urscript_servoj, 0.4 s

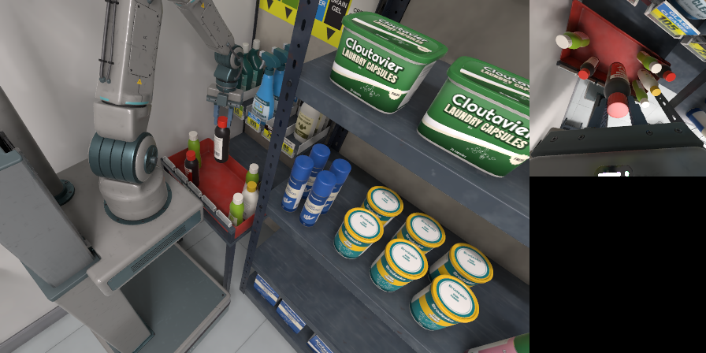R joints -32 27 -24 119 9 48 154, 441 73 378, -18 -10 -98, 49 -87 0, 35. Torso joints 599. Base. Camera -127 -469 1000, 58 33 -75, 63 -77 14
servoj([-0.5648, 0.4683, -0.4147, 2.0765, 0.1594, 0.8373, 2.6874])
rq_move(175)
set_torso([0.599])
set_base([0.000, 0.000, 0.0000])

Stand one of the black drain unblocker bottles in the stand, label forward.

servoj([-0.4934, 0.2840, -0.3699, 1.9682, -0.0939, 1.0152, 2.1339])
rq_move(255)
set_base([0.000, 0.000, -0.0005])
